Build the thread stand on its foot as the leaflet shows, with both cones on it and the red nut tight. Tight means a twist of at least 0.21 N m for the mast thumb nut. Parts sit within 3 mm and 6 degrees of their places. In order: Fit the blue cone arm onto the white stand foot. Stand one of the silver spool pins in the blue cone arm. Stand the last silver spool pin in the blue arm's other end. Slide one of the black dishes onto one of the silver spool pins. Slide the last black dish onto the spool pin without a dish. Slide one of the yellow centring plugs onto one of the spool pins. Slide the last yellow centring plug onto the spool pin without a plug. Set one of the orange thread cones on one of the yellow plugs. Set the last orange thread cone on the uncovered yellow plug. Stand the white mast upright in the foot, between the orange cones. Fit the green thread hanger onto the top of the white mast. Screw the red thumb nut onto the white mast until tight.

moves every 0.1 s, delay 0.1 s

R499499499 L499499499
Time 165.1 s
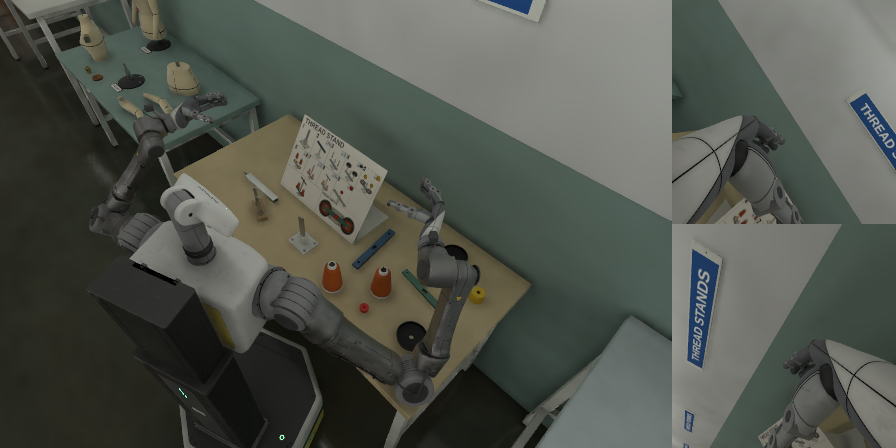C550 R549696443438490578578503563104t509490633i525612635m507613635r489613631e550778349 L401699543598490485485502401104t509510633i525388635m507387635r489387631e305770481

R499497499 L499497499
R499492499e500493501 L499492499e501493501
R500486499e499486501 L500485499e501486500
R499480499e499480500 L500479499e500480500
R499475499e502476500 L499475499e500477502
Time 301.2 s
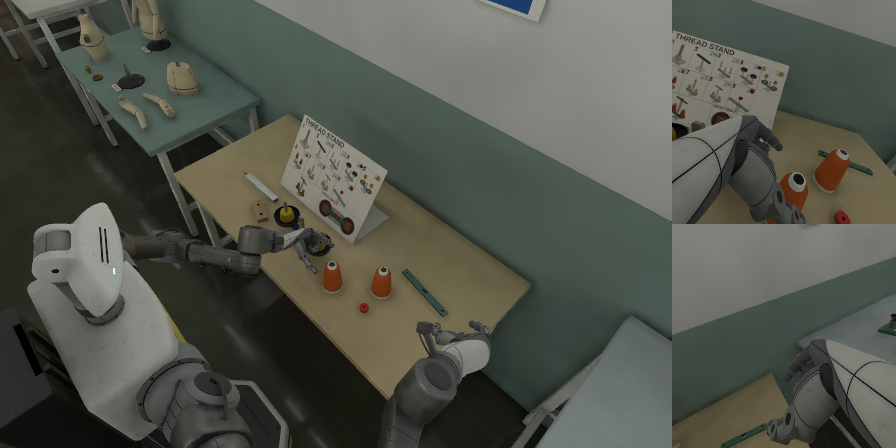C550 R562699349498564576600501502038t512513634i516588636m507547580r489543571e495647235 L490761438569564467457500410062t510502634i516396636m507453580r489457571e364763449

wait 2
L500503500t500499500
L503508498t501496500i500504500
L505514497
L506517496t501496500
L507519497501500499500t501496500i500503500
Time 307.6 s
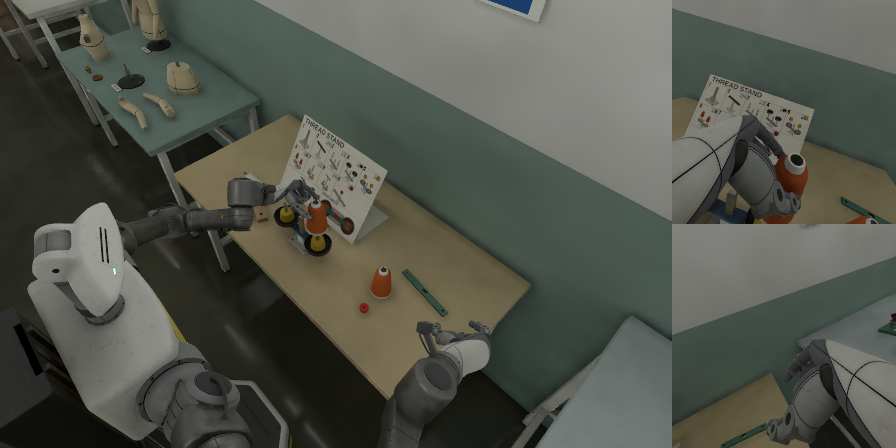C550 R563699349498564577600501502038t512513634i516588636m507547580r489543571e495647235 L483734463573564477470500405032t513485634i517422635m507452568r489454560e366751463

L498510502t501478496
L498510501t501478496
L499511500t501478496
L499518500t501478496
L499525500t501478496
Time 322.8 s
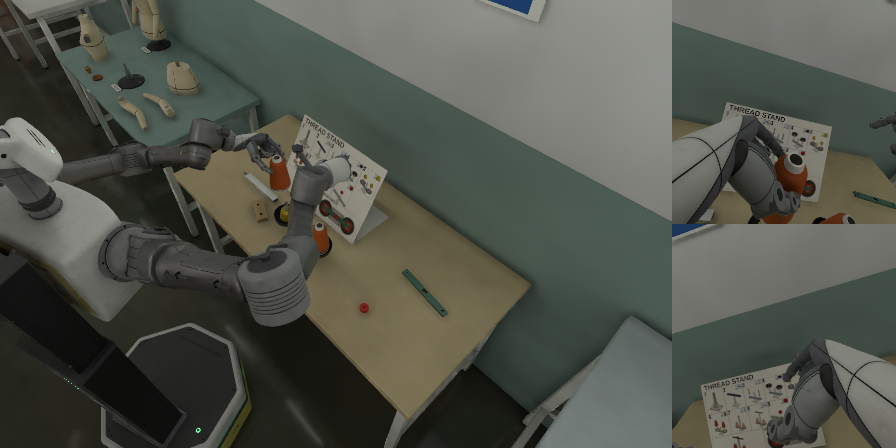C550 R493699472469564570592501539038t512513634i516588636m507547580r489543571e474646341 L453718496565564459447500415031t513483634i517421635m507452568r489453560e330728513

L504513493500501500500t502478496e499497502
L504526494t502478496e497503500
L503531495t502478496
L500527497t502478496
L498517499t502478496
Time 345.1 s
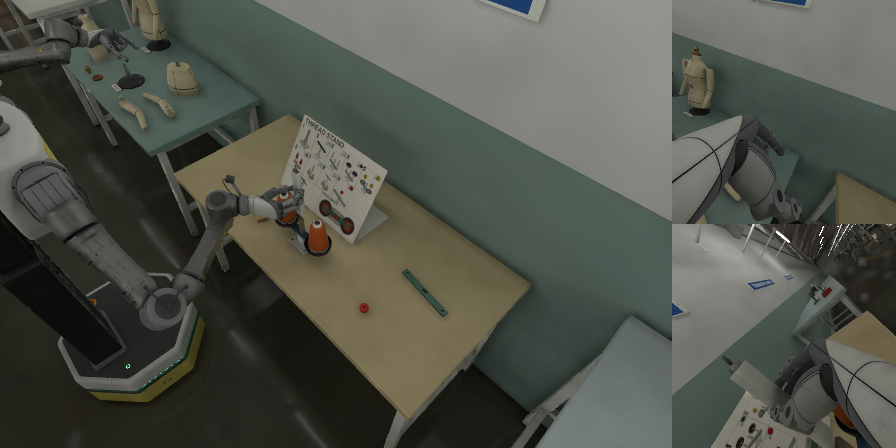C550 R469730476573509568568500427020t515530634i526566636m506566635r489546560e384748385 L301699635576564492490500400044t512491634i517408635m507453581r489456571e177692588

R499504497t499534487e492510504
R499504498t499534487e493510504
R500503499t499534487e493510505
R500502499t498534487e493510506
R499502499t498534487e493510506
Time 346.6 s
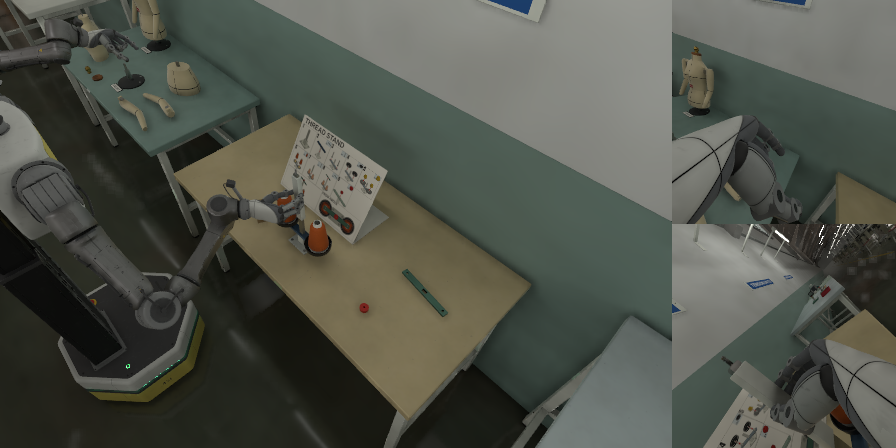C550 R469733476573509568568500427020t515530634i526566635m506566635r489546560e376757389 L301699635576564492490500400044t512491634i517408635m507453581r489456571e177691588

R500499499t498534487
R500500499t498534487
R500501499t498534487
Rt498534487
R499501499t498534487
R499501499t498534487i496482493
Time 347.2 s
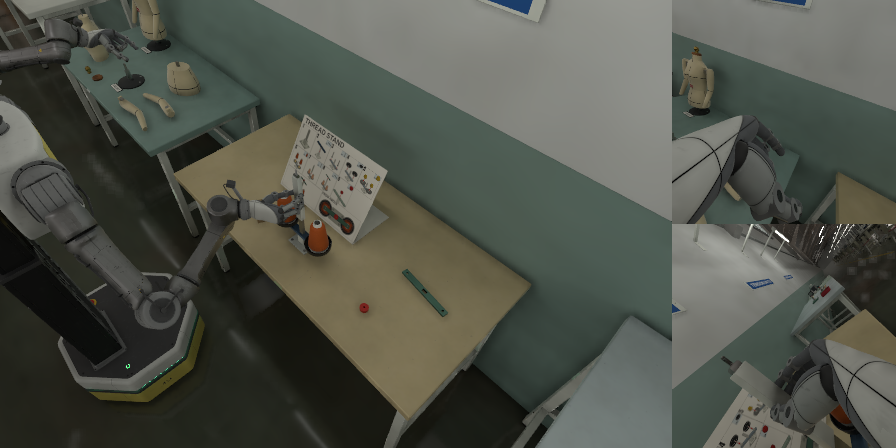C550 R469734476573509568568500427020t515530634i526566636m506566635r489546560e376758389 L301699635576564492490500400044t512491634i517408635m507453581r489456571e177691588

R500501499t498534487
R500500499t498534487
R499501499t498534487
Rt498534487
R499501499t498534487
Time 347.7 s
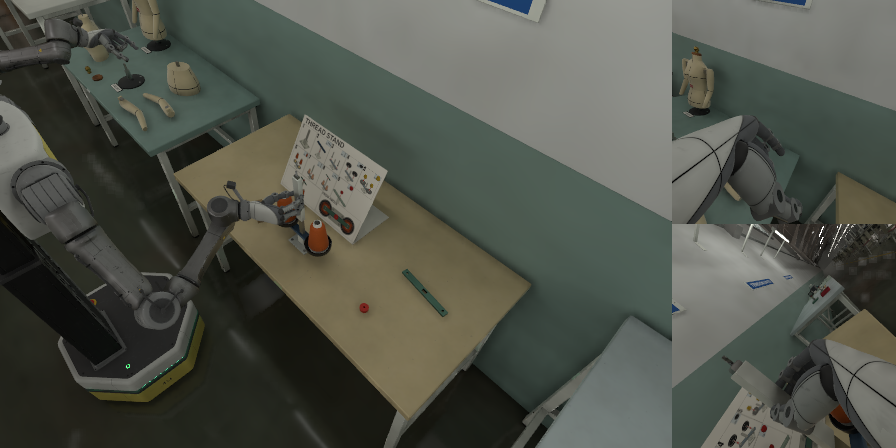C550 R469735476573509568568500427020t515530634i525566636m506566635r489546560e375758389 L301699635576564492490500400044t512491634i517408635m507453581r489456571e177691588

Rt497534487
R499501500t497534487
R499501500t497534487
R500501499t497534487
R500501499t497534487
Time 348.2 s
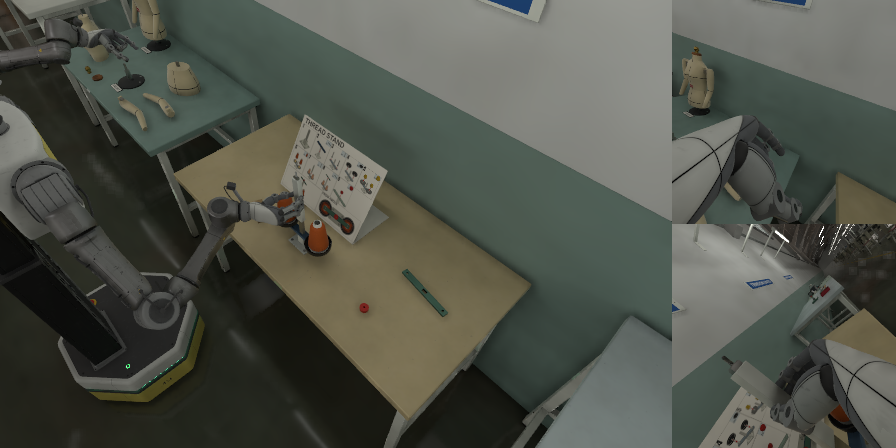C550 R469736476573509568568500427020t515530634i525566636m506566635r489546560e375758390 L301699635576564492490500400044t512491634i517408635m507453581r489456571e177691588

R499501499t497534487
R499501499t497534487
Rt497534487
R499501499t496533487
R499501499t496533487
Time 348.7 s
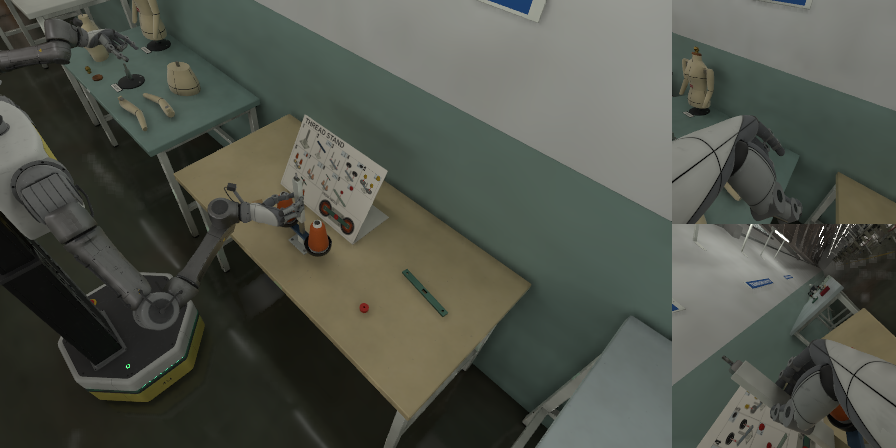C550 R469737476573509568568500427020t515530634i525566636m506566635r489546560e374759390 L301699635576564492490500400044t512491634i517408635m507453581r489456571e177691588

R500501499t496534487
R500501499t496534487
R499501499t496533487
Rt496533487
R499500499t496533487
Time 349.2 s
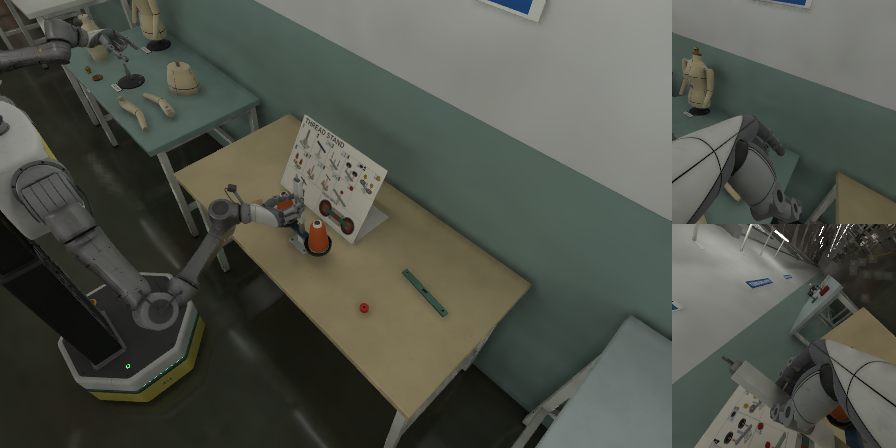C550 R469738476573509568568500427020t515530634i525566636m506566635r489546560e374759390 L301699635576564492490500400044t512491634i517408635m507453581r489456571e177691588

R499501499t496533487
R499501500t496533487
R500501500t495533487
R500501499t495533487
R499501499t495533487i498482493
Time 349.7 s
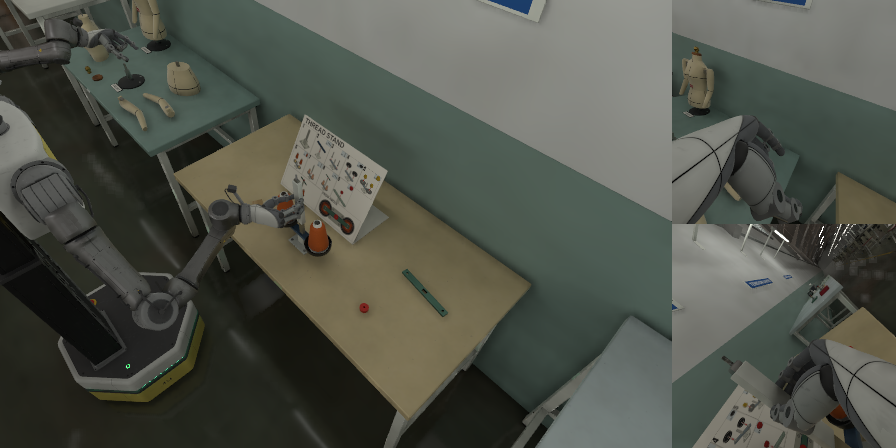C550 R469739476573509568568500427020t515530634i525566635m506566635r489546560e373760390 L301699635576564492490500400044t512491634i517408635m507453581r489456571e177691588

R499501499t495533487
Rt495533487
R499501499t495533487
R499501499t495533487
R500501499t495533487
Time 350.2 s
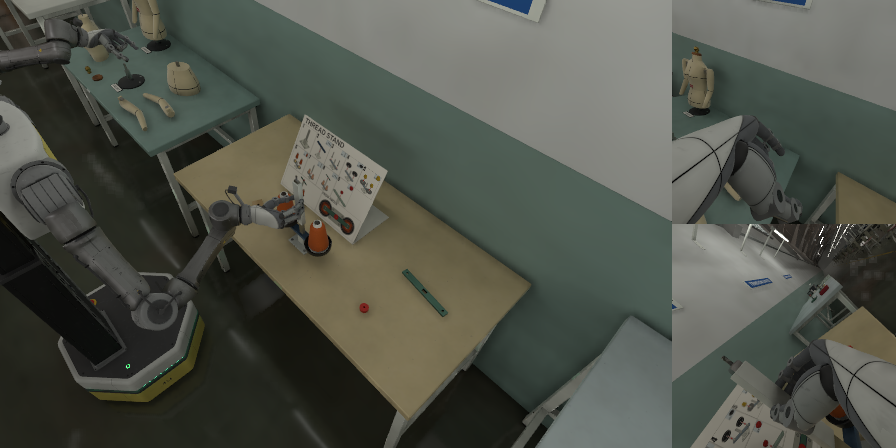C550 R469740476573509568568500427020t515530634i525566635m506566635r489546560e373760390 L301699635576564492490500400044t512491634i517408635m507453581r489456571e177691588

R500501499t495533487
R499501499t495533487
R499501499t494533487
Rt494533487
R500501499t494533487
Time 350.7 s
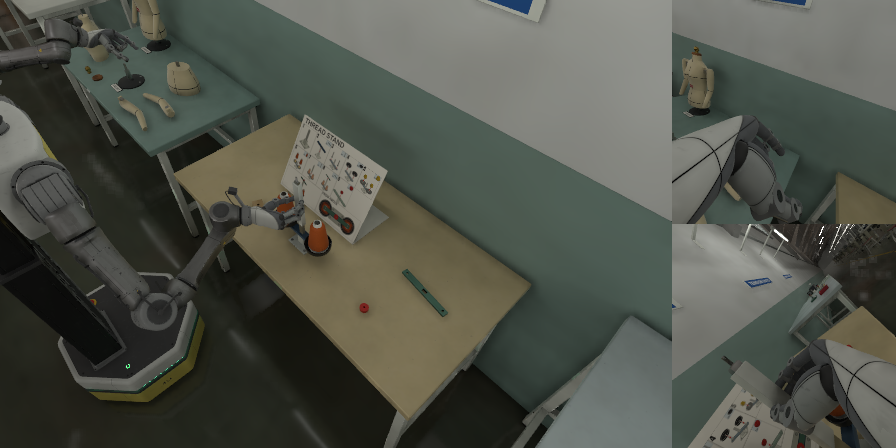C550 R469741476573509568568500427020t515530634i525566635m506566635r489546560e372760390 L301699635576564492490500400044t512491634i517408635m507453581r489456571e177691588

R499501499t494533487
R499501499t494533487
R499501499t494533487
Rt494533487m500483491
R500501499t494533487
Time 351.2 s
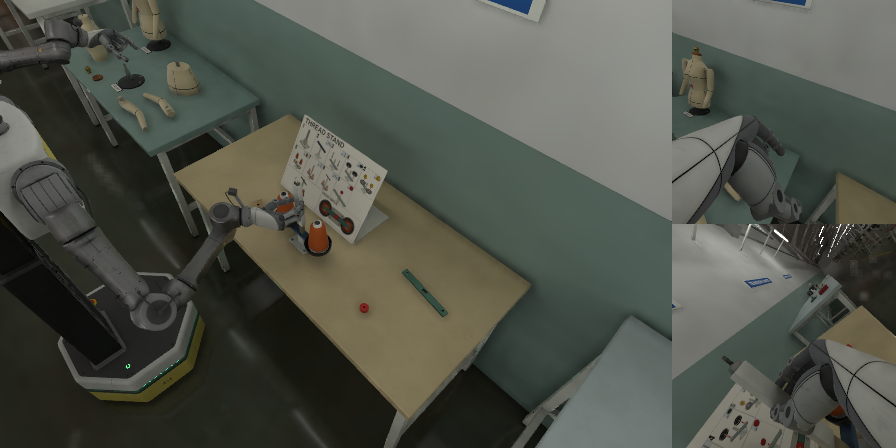C550 R468742476573508568568500427020t515530634i525566635m506566635r489546560e372761390 L301699635576564492490500400044t512491634i517408635m507453581r489456571e177691588

Rt494533487m499483492
R500500499t494534487m498484493
R500499499t494534487
Rt494534487m499484492
R500498498t494534487
R498498497t494534487
R498498498t494534487
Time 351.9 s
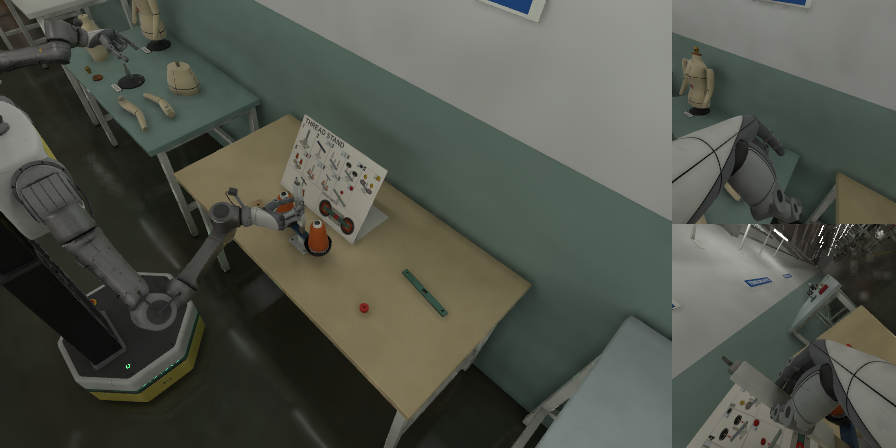C550 R469742476573509568568500427020t515530634i525566635m508566635r489546560e372761390 L301699635576564492490500400044t512491634i517408635m507453581r489456571e177691588

R499499499t494534486
R499500499t494534486
R499501499t494534486
R500502499t494534486
Rt494534487
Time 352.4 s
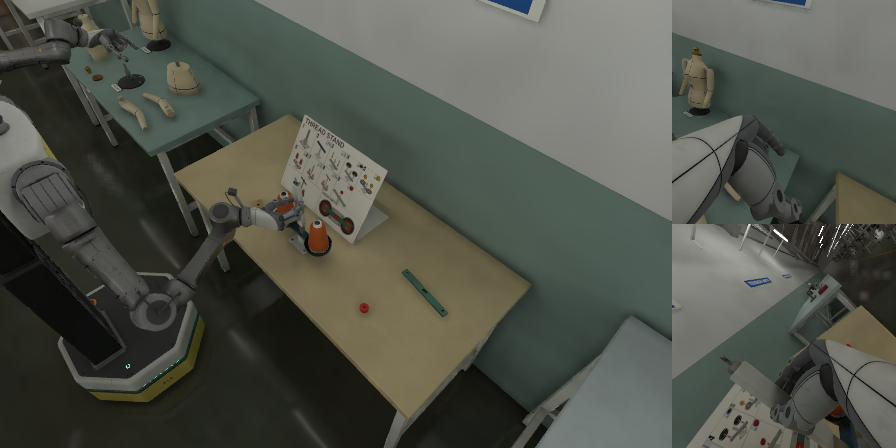C550 R468742476573508568568500427020t515530634i525566635m508566635r489546560e371761390 L301699635576564492490500400044t512491634i517408635m507453581r489456571e177691588

R499501498t494534487
Rt494534487
Rt494534487
R499501499t494534487
Rt494534487
R500500498t494534487
R499499499t494534487i497483493
Rt494534487
R499500500t494534487
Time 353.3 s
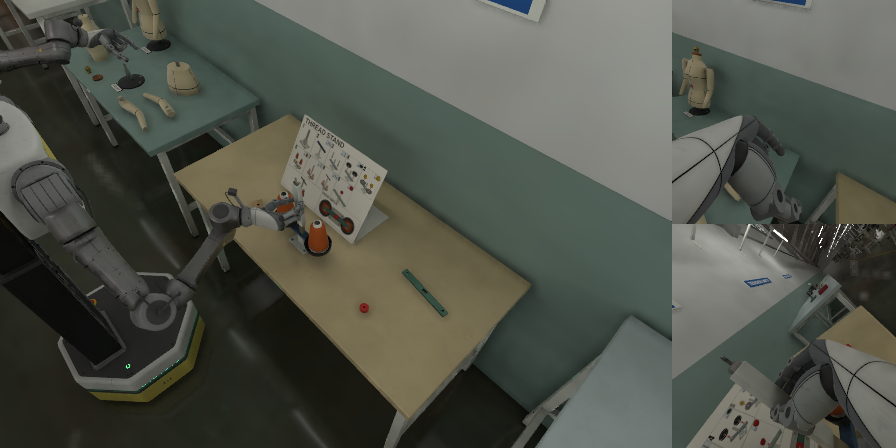C550 R468742476573508568568500427020t515530634i525566635m508566635r489546560e371761390 L301699635576564492490500400044t512491634i517408635m507453581r489456571e177691588

Rt494534487
R499501499t494534487
R499502499t494534487
R500501499t494534487
R501500500t494534487
R500500500t494534487
Rt494534487
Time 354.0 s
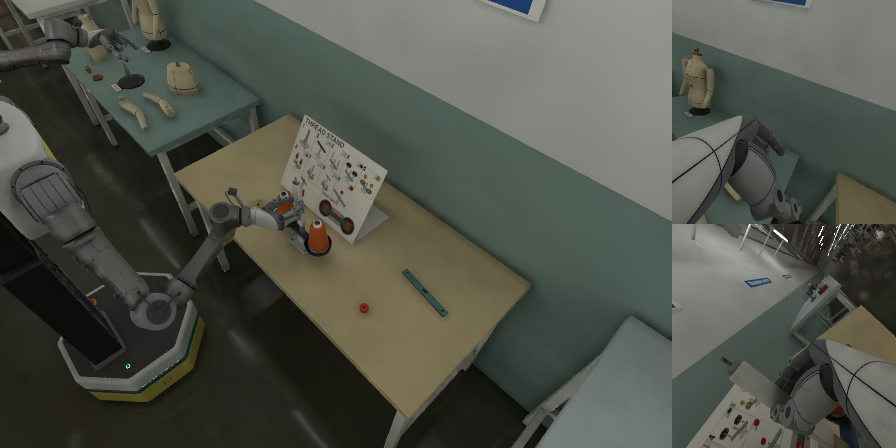C550 R468742476573508568568500427020t515530634i525566635m509566635r489546560e371761391 L301699635576564492490500400044t512491634i517408635m507453581r489456571e177691588

Rt494534487
R500500499t495534487
Rt495534487
R501499499t495534487i498484494
R502498499t495534487
Rt495534487
R500497497t495534487
R500497496t495534487
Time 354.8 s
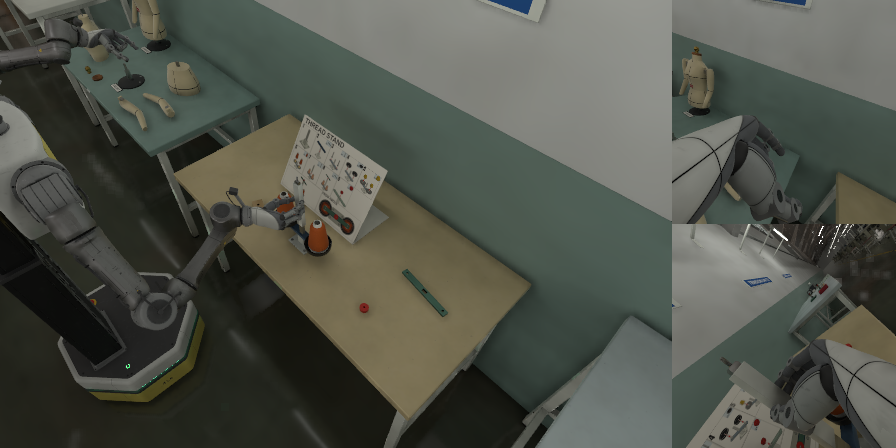C550 R469742476573509568568500427020t515530634i526566635m509566635r489546560e372761391 L301699635576564492490500400044t512491634i517408635m507453581r489456571e177691588

R500499497t495534487
Rt495534487
R500501499t495534487
R500502499t495534487
Rt495534487
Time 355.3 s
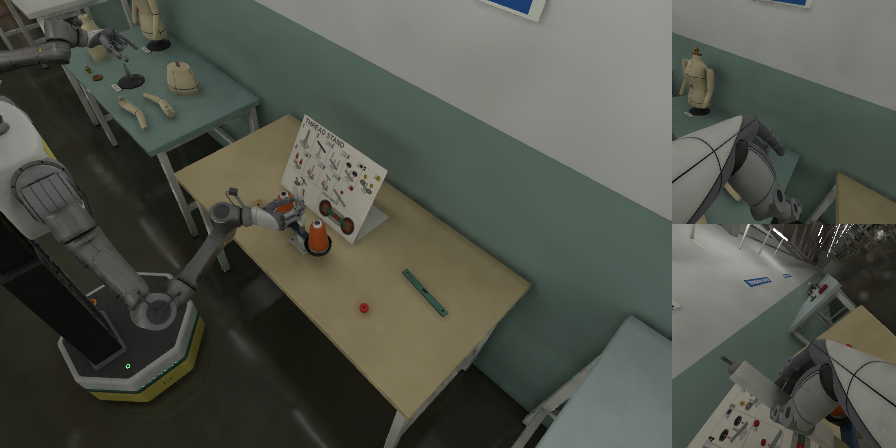C550 R469741476573509568568501427020t515530634i526566635m508566635r489546560e371761391 L301699635576564492490500400044t512491634i517408635m507453581r489456571e177691588

R499501499t495534487
R500502499t495534487
R500502499t495534487
Rt495534487
Rt495534487
Rt496534487
R500501498t496534487
R500500498t496534487
Rt496534487
Rt496534487
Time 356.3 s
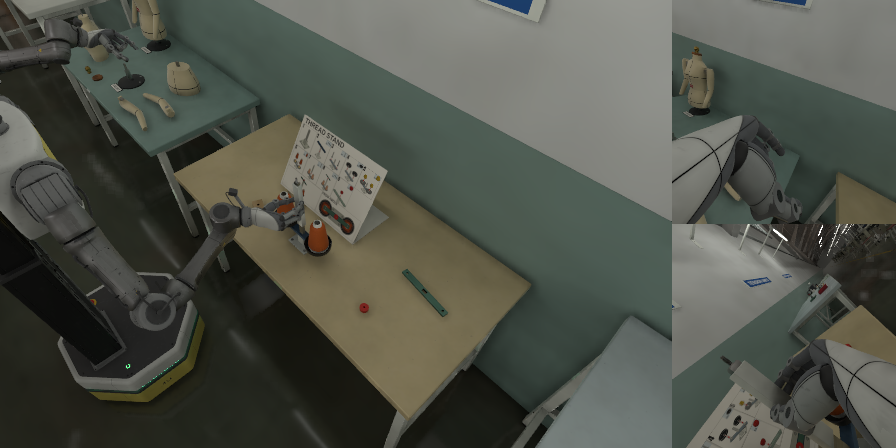C550 R469742475573508568568501427020t515530634i526566635m509566635r489546560e371762391 L301699635576564492490500400044t512491634i517408635m507453581r489456571e177691588

R500500499t496534487
Rt496534487
Rt496534487
R500500498t496534487
R498498497t496534487
R498499497t496534487
R499498498t497534487
R498497498t497534487
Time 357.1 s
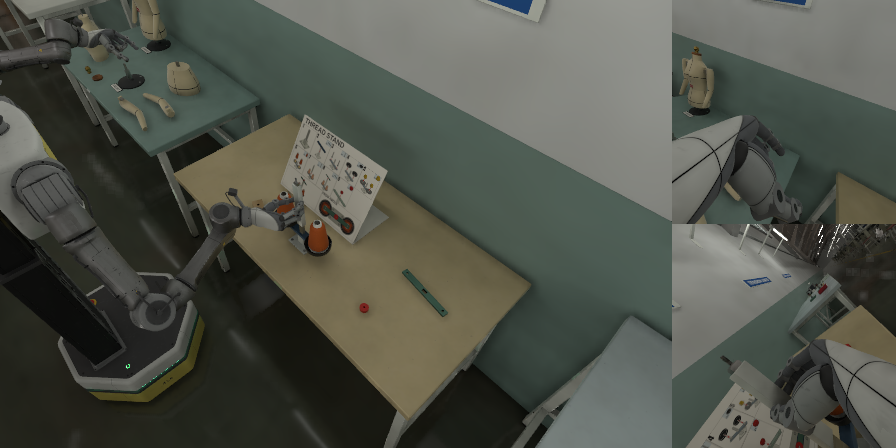C550 R468742475573509568568501427020t515530634i526566635m509566635r489546560e371762390 L301699635576564492490500400044t512491634i517408635m507453581r489456571e177691588

R499498499t497534487
R499499499t497534487m497484492
R499500499t497534487
R499501499t497534487
Rt497534487
R499502498t497534487
Rt497534487
R500501499t497534487
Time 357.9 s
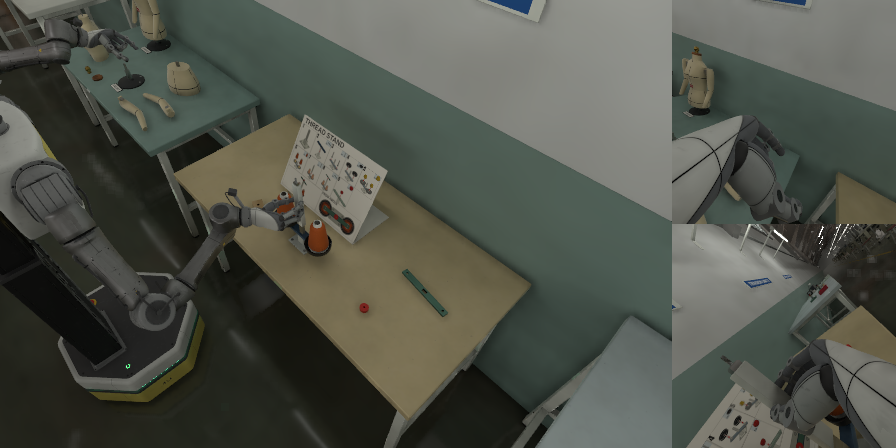C550 R468742475573508568568500427020t515530634i526566635m506566635r489546560e371762391 L301699635576564492490500400044t512491634i517408635m507453581r489456571e177691588

Rt497534487
Rt497534487
Rt497534487
R498500499t497534487
R497499500t497534487
Rt497534487
R498498500t497534487
Rt496534487
Rt496534487
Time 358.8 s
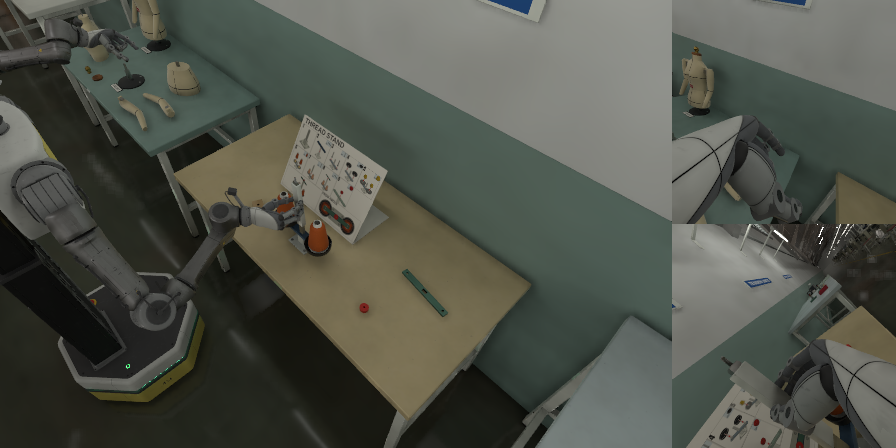C550 R468742476573509568568500427020t515530634i526566635m506566635r489546560e371762391 L301699635576564492490500400044t512491634i517408635m507453581r489456571e177691588

R499499499t496534487
R499500499t496534487
R499501499t496534487
R499502499t496534487
Rt496534487
R499501500t496534487
R499499501t496534487
R500499500t496534487
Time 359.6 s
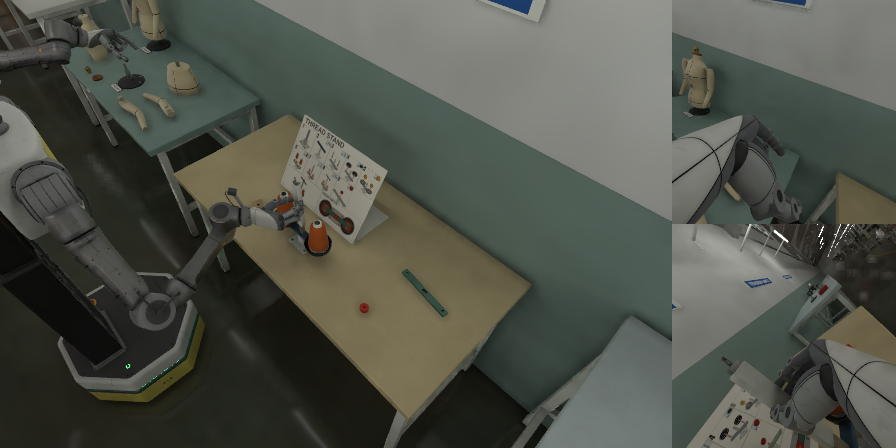C550 R468742476573508567568500426020t515530634i526566635m506566635r489546560e370762391 L301699635576564492490500400044t512491634i517408635m507453581r489456571e177691588

R500500499t496534487
R499501499t496534487
Rt496534487
R500502499t496534487
R500501500t496534487
R501500502t496534487
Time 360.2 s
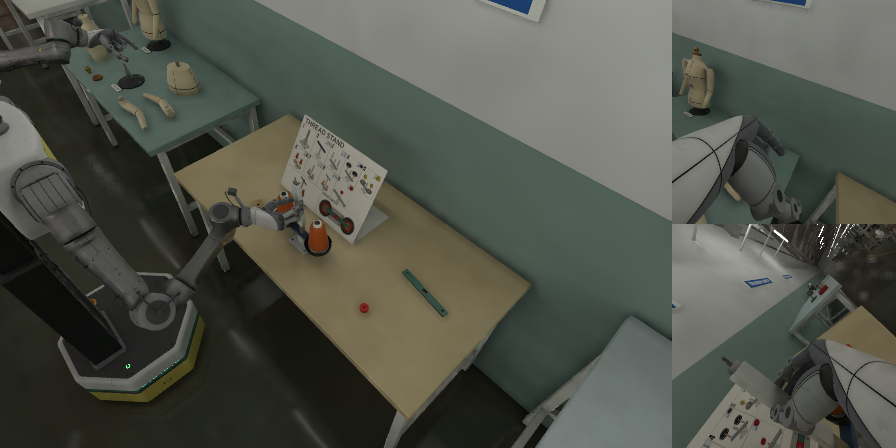C550 R468742476573508568568500427020t515530634i526566635m506566635r489546560e370762391 L301699635576564492490500400044t512491634i517408635m507453581r489456571e177691588

Rt496534487
R501499500t496534487
R500498499t496534487
Rt496534487
R499500499t496534487
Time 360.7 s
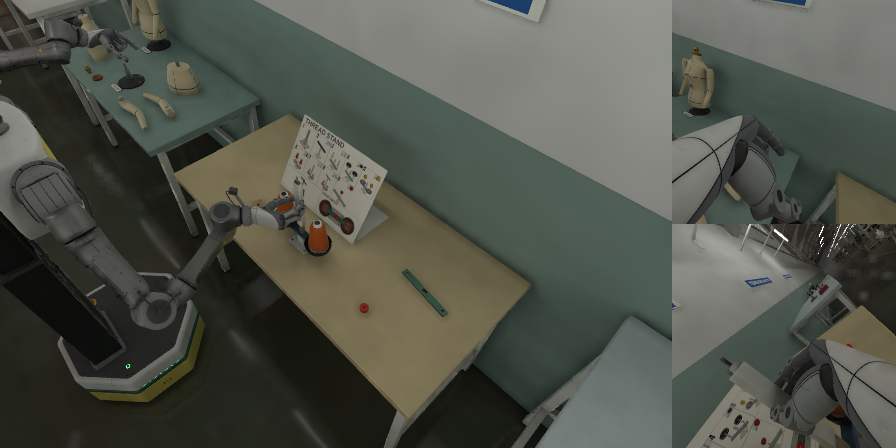C550 R469741476573509568568500427020t515530634i526566635m506566635r489546560e371762392 L301699635576564492490500400044t512491634i517408635m507453581r489456571e177691588

Rt496534487
R499501500t496534487
R500501500t496534487
R500501499t496534487
R501500499t496534487
R502499499t496534487
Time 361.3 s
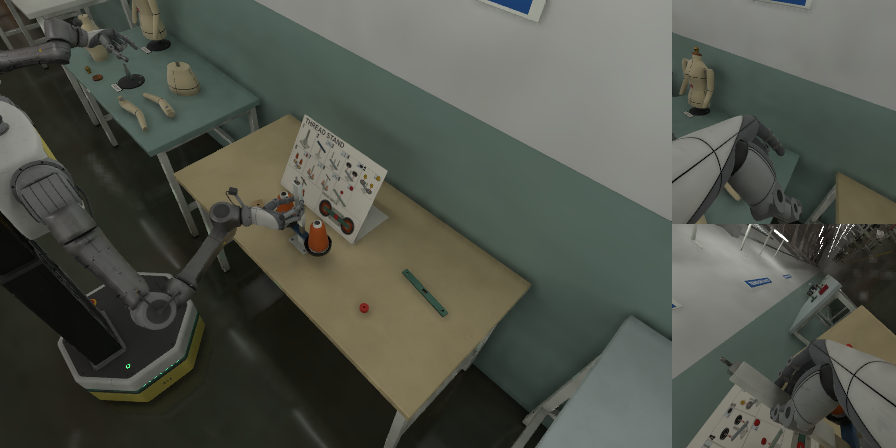C550 R469742476573508568568500427020t515530634i526566635m506566635r489546560e371763392 L301699635576564492490500400044t512491634i517408635m507453581r489456571e177691588

R501499498t495534487
R500499497t495534487m500484493
R500498497t495534487
R500498497t495534487
R500499498t495534487i497483493
